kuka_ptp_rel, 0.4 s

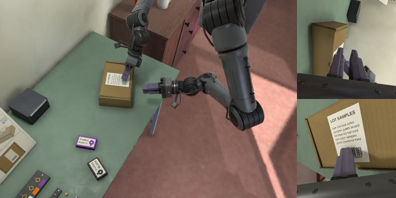R joints 51 11 -95 94 -41 -42 -36, 350 140 873, 22 43 -88, 9 -90 -42, 0. L joints -37 29 -54 109 69 9 -73, 237 208 902, 96 15 -24, 24 4 97, 16. Torso joints 538. Base. Camera 191 911 1830, 2 -58 -82, -98 -19 11

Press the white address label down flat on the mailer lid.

R: PTP_REL {A1 2.59, A2 10.85, A3 3.96, A4 14.24, A5 -8.08, A6 -0.23, A7 5.83}
R: GRIP(56.1)
L: PTP_REL {A1 -4.03, A2 9.89, A3 4.15, A4 5.86, A5 0.34, A6 -2.41, A7 5.15}
L: GRIP(60.0)
